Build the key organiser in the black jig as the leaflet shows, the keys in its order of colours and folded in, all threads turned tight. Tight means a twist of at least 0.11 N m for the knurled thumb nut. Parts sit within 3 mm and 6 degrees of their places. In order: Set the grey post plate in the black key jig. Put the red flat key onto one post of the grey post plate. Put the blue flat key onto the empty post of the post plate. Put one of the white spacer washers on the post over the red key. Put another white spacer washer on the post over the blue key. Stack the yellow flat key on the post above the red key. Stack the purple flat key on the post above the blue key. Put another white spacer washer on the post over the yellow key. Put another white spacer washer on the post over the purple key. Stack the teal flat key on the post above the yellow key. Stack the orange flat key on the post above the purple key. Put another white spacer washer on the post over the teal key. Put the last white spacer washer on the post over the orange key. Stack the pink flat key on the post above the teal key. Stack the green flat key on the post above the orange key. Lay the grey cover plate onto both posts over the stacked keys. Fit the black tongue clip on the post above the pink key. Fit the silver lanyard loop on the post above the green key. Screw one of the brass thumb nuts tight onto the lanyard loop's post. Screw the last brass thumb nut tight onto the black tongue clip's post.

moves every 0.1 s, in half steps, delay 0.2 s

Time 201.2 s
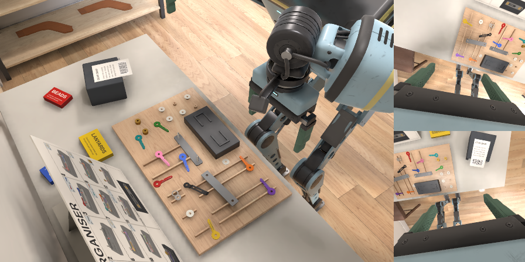C552 R467640456501600500438501578110e465612528 L532652362500600500438500578110e603615340

hold
B500498500
B501494498
B501488496
B502482495
B503476494
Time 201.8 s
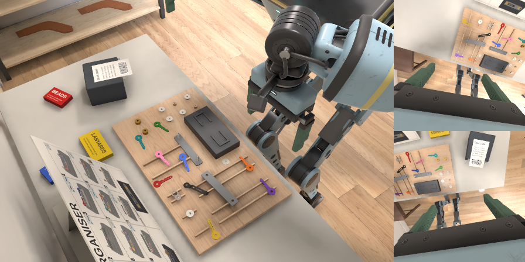C552 R466640457501600500438501579110e465612529 L530652363500600500438500578110e602615341

B503472492
B503469491
B503466490
B503465490
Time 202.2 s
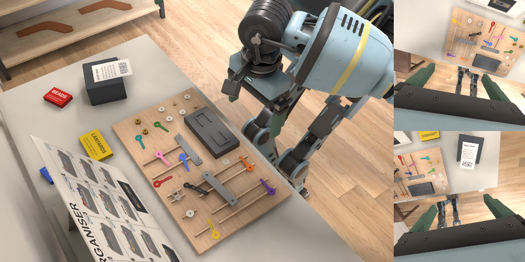C552 R459640466501600500439501580110e459612538 L522652371500600500439500579110e593615348

B503465490
B504466491
B504468491
B503471492
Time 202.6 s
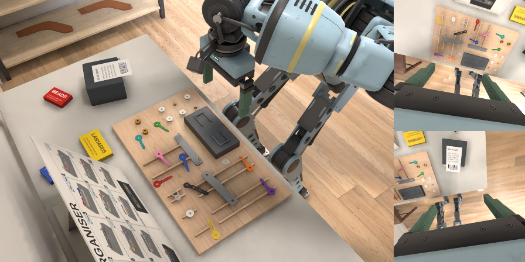C552 R447640483501600499442501582110e450612553 L506652386500600500442500581110e578615359

B502475493
B502479494
B502485495
B501491497
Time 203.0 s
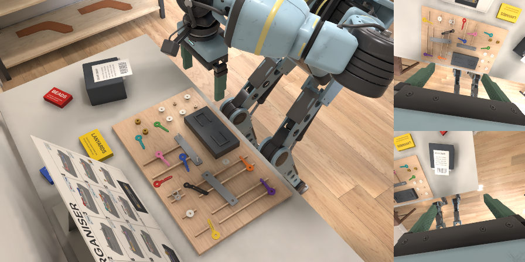C552 R439640496501600499444501583110e443612566 L496652397500600500444500583110e566615368

hold
hold
hold
hold
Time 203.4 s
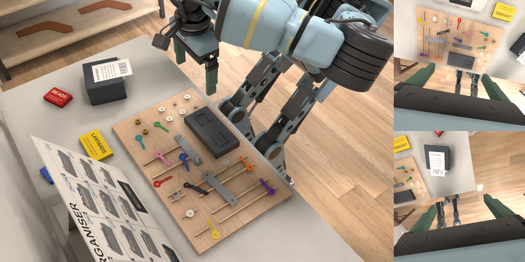C552 R436640499501600499445501583110e441612571 L492652400500600500445500583110e562615372

hold
hold
hold
L500504500500504500500
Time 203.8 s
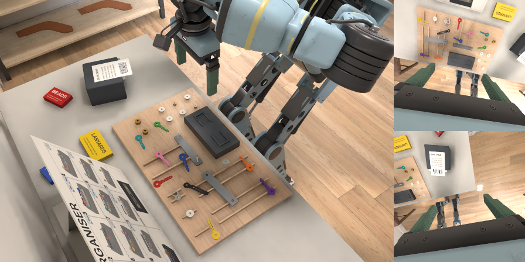C552 R437640499501600500445501583110e441612570 L493652400500600500445500583110e562615372

L496526501500522500500
L491554502500546500460
L487586500500570500460
L483606500500588500460e485554484
L481616502500598500460e485554486
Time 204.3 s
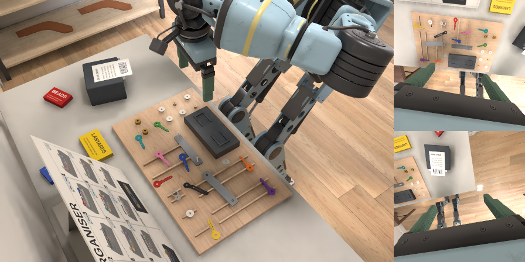C552 R437640499501600499445501583110e441612570 L492656400500600500455500589110e561619370

L482616503500600500460e480558490
L482616503500598500467e483562490
L482608503500594500500e481558495
L487590502500578500500e485544496
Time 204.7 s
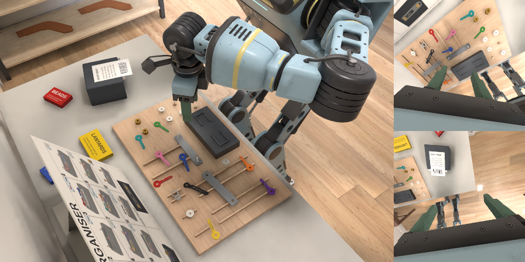C552 R437640499501600500445501583110e441612570 L488682400500600500529500596050e557631367

L490572503501562502500
L493548500501540502500
L497530500500518500500
L499514498498506501500
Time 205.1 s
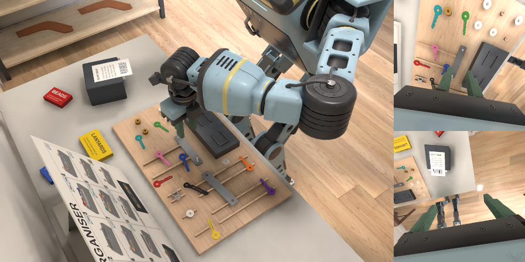C552 R437640499501600499445501583110e441612570 L485703401500600500578500563031e554641367

L500504500
L500500500500500500500
hold
hold
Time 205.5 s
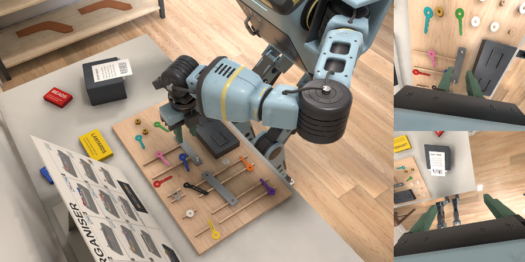C552 R437640499501600500445501583110e441612570 L485707401500600500583500556031e553644367

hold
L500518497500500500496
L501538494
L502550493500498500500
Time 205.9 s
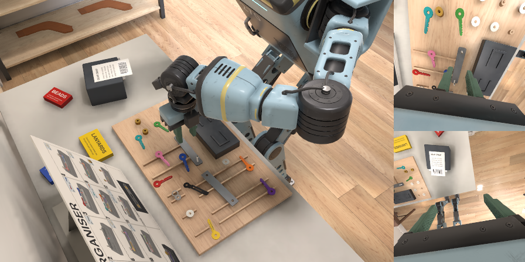C552 R437640499501600500445501583110e441612570 L484707401500600500583500556031e553644367

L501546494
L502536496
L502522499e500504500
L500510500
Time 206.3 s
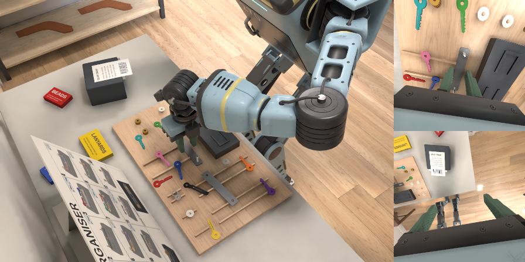C552 R437640499501600500445501583110e441612570 L485717400500600500583500556027e553649367

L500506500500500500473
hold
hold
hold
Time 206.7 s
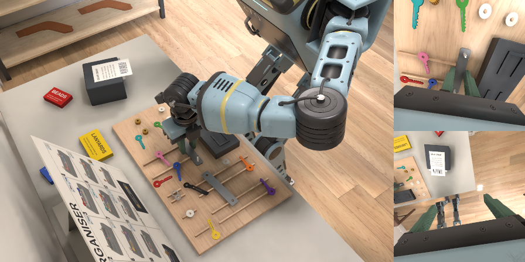C552 R437640499501600499445501583110e441612570 L485719400500600500583500556021e553649367

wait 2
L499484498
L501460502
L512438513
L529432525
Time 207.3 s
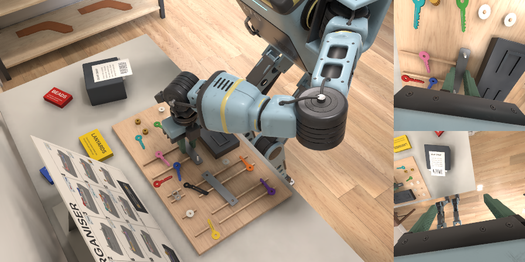C552 R437640499501600500445501583110e441612570 L485716399500600500583500556021e553649367

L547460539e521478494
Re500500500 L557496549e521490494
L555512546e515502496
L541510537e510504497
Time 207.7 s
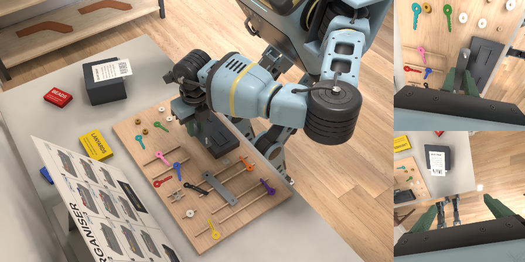C552 R437640499501600500445501583110e441613570 L493707406500600500583500556021e557643366

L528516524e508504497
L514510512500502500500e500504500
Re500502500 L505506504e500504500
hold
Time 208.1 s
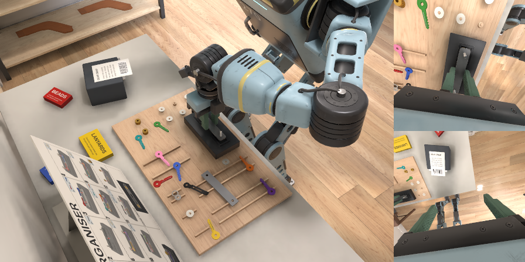C552 R437640499501600499445501583110e441612570 L500709413500600500583500556021e560644365

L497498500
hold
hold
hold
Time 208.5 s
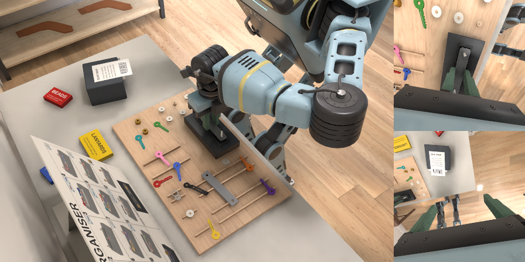C552 R437640499501600500445501583110e441612570 L501709413500600500583500556021e560644365

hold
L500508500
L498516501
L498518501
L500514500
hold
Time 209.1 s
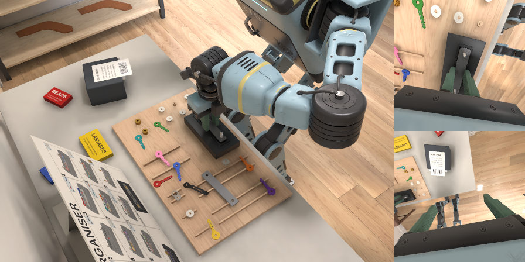C552 R437640499501600499445501583110e441612570 L501711413500600500583500556021e559645365

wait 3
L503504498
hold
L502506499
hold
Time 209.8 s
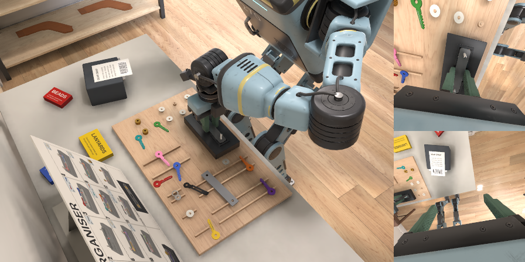C552 R437640499501600499445501583110e441612570 L501712413499600500583500556021e559646365

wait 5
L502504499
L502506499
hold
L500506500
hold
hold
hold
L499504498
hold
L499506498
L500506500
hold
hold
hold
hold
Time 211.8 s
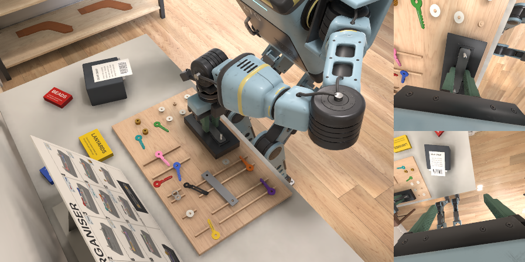C552 R437640499501600499445501583110e441612570 L501712413499600500583500556021e559646365

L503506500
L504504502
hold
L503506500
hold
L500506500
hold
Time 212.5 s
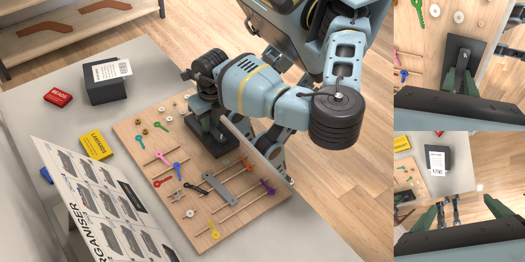C552 R437640499501600499445501583110e441612570 L501712413499600500583501556021e559646365

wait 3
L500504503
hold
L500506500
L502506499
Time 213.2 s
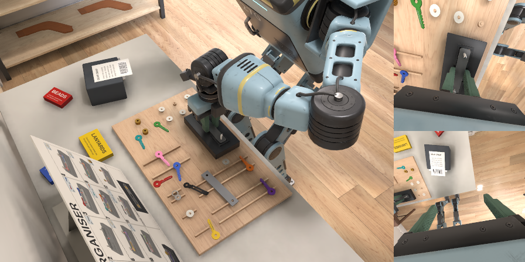C552 R437640499501600500445501583110e441612570 L501712414500600500583500556021e559646365

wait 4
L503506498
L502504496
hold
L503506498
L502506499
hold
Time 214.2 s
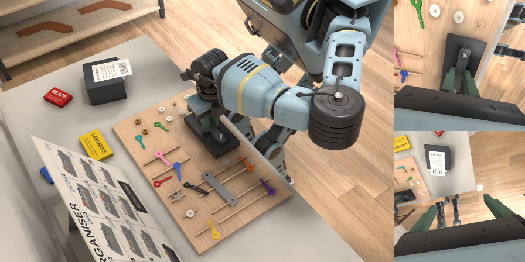C552 R437640499501600499445501583110e441612570 L501712413500600500583500556021e559646365

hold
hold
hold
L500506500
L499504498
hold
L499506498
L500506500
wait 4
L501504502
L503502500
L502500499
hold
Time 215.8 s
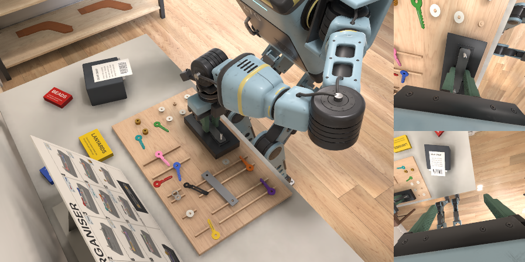C552 R437640499501600500445501583110e441612570 L501712413499600500583501556021e559646365

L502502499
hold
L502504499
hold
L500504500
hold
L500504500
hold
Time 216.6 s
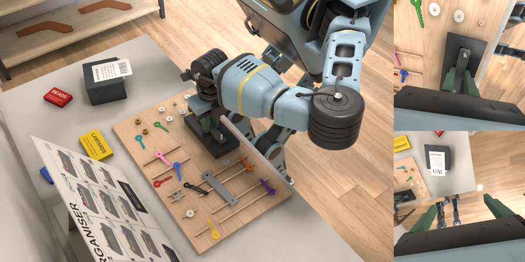C552 R437640499501600499445501583110e441612570 L501712413500600499583500556021e559646365

hold
L500504500503500500510
L500504500503500500506
hold
hold
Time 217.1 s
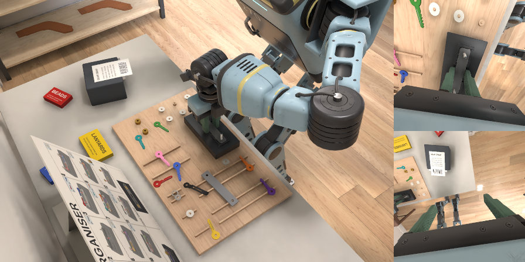C552 R437640499501600499445501583110e441612570 L501712413500600500583500556030e559646365

hold
hold
L499476496
L490454487500500500536e507470500
L463464455
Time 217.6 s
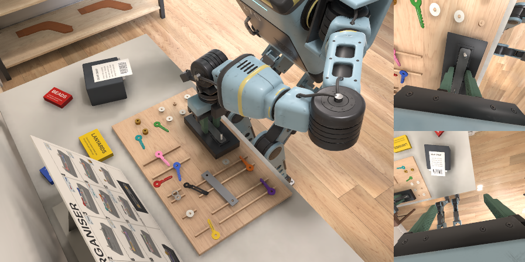C552 R437640499501600499445501583110e441612570 L501713413500600500583500556027e559646365

L438490424
L427510407500502500500
L422514404
L424514407500502500500e467510510
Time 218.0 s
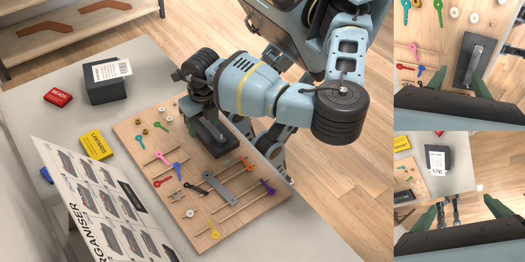C552 R437640499501600499445501583110e441611571 L494706404500600500583500556063e559643365

L428514412e458506514
L440512425498502501500e461506515
L451508439
L468510461
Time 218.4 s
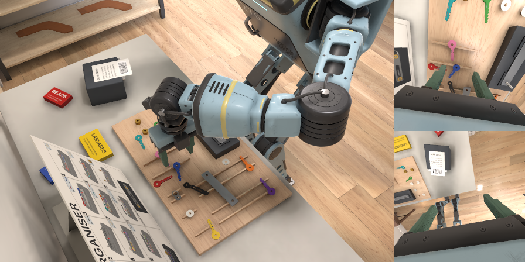C552 R437640499501600500445501583110e441613570 L478710384501600501584499554063e552646367

L481512479
L493508490
hold
L500500500
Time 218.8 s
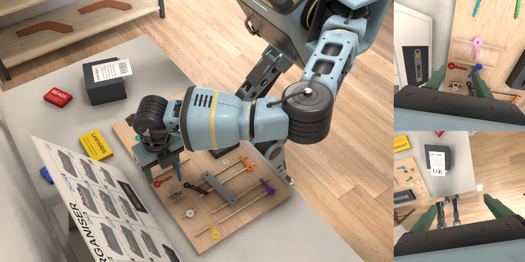C552 R437640499501600500445501583110e441612570 L470712375500600500584500554063e546647369

hold
hold
L500518500
L502534499
L502536499
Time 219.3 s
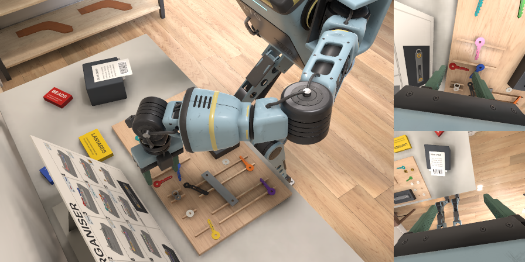C552 R437640499501600500445501583110e441612570 L470712374500600500584500554063e546648369

L499524498
L499516498
L499516498498500501481
L499514498
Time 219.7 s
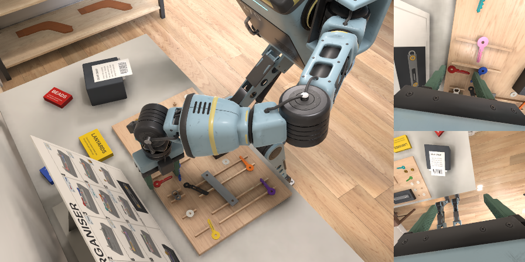C552 R437640499501600499445501583110e441612570 L470717374500600500584500554063e546650370

hold
hold
hold
hold
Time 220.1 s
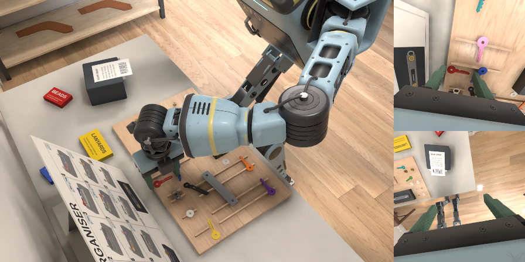C552 R437640499501600499445501583110e441612570 L471717374501600501584499554059e546651370

hold
hold
L500508500500500500519
hold
hold
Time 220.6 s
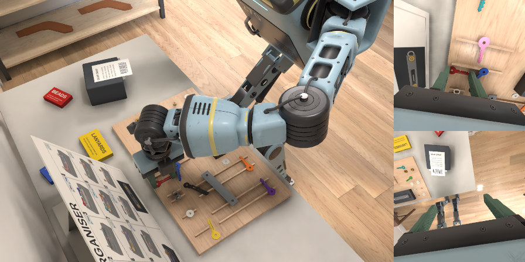C552 R437640499501600499445501583110e441612570 L470718374500600500584500554044e546651370

hold
L503504500
L503490500
L503472500
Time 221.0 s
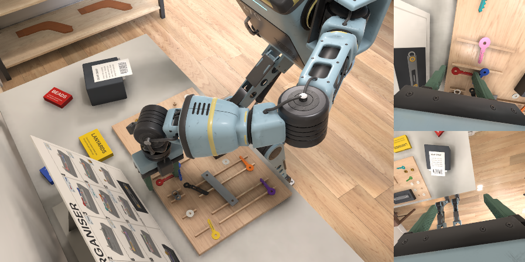C552 R437640499501600499445501583110e441612570 L470718374500600500584500554062e546651370

L500466500
L500474500
L500488500e500488500
L500496500
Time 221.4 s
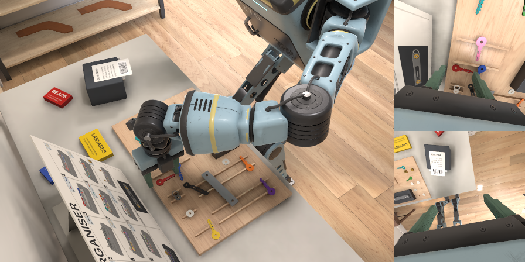C552 R437640499501600500445501583110e441612570 L470714374500600500584500554063e547649369

hold
hold
hold
L505518506
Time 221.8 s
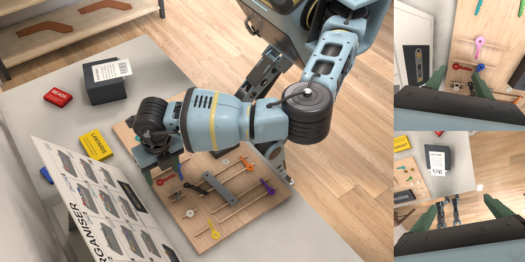C552 R437640499501600500445501583110e441612570 L470712374500600500584500554063e547647369

L510536510
L510536507
L504524502
hold
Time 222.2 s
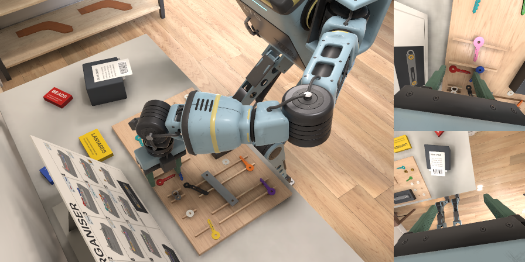C552 R437640499501600499445501583110e441612570 L472717375500600500584500554063e547649369

hold
L503518500
hold
hold
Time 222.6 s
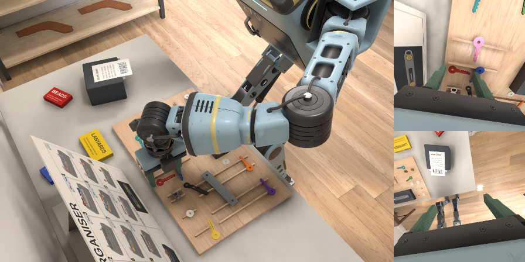C552 R437640499501600499445501583110e441612570 L472717375500600501584500554062e547650369

L503500500
L503482500
L500474500
L500474500
L500486500
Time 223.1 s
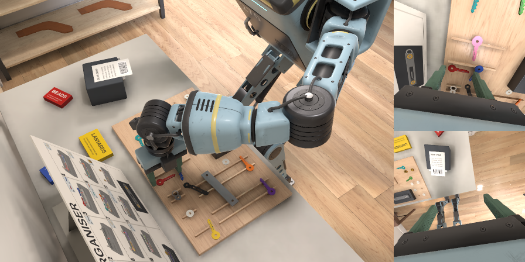C552 R437640499501600500445501583110e441613570 L472714375500600500584500554063e548649369

L499496498
hold
hold
hold
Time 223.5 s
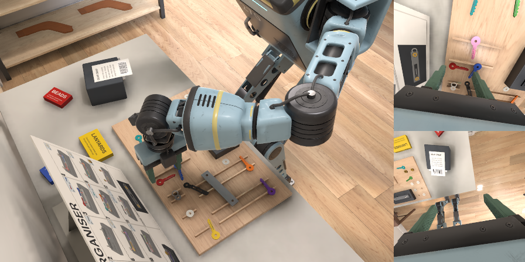C552 R437640499501600499445501583110e441612570 L472712375500600500584500554063e548648369

L499520498e498502501
L500538497
L500536497
L500522500
L500518500
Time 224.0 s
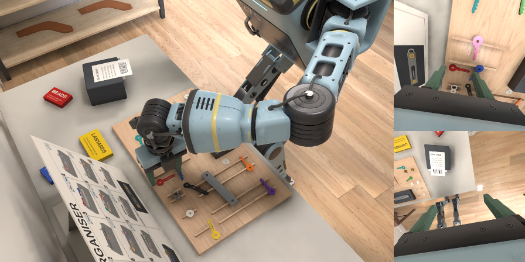C552 R437640499501600499445501583110e441612570 L472716375500600500584500554063e548649369

hold
hold
hold
hold
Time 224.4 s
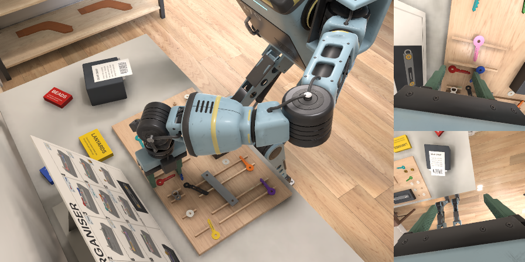C552 R437640499501600499445501583110e441612570 L472717375500600501584499554063e547650369

L500498500
L500482500
L499472498
L500474500
L500486500
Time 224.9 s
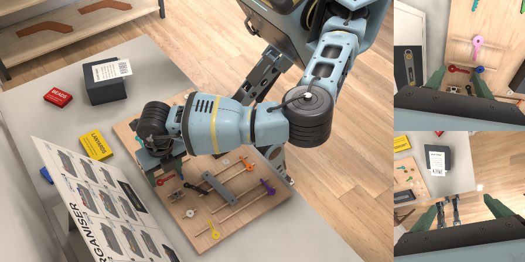C552 R437640499501600500445501583110e441612570 L472716375501600501585499553063e548649369

hold
hold
hold
hold
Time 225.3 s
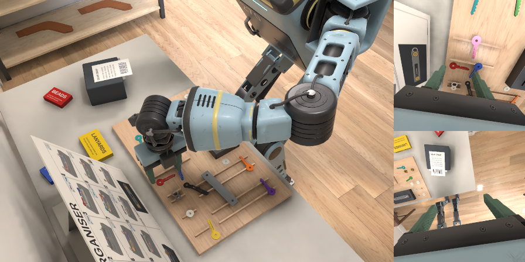C552 R437640499501600499445501583110e441612570 L472712375500600500584500554063e548648369

L500520500
L500538500
L501536502
L500522500e498502501
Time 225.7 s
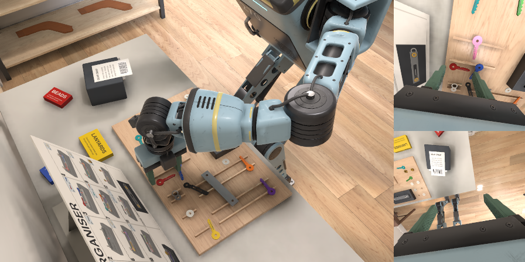C552 R437640499501600499445501583110e441612570 L472715375500600500584500554063e548648369

hold
hold
hold
hold
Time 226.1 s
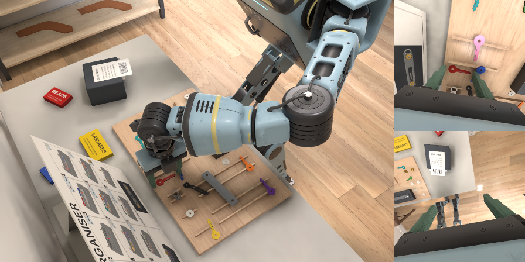C552 R437640499501600499445501583110e441612570 L472717375500600500584500554063e547649369

hold
L500498500
L500480500
L498472501
L498474501
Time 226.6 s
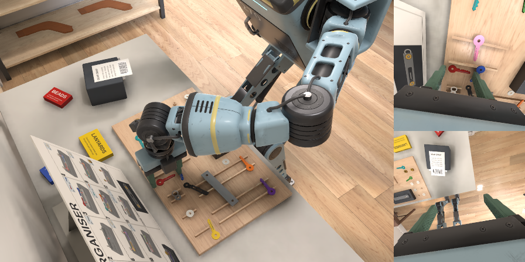C552 R437640499501600500445501583110e441612570 L472716375501600500585499553063e547649369

L500486500
hold
L500500500
hold
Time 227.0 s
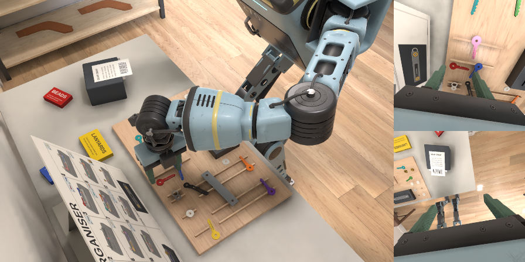C552 R437640499501600499445501583110e441612570 L472712375500600500584500554063e548647369

hold
L500520500
L501536502
L501536502
L500522500
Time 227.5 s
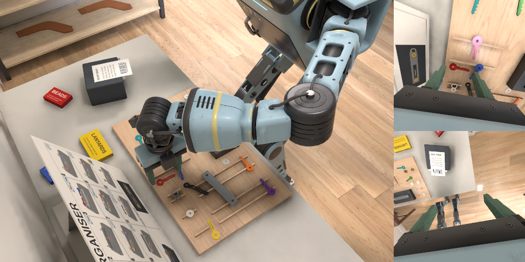C552 R437640499501600499445501583110e441612570 L472715375500600500584500554063e548648369

L500518500
hold
hold
hold
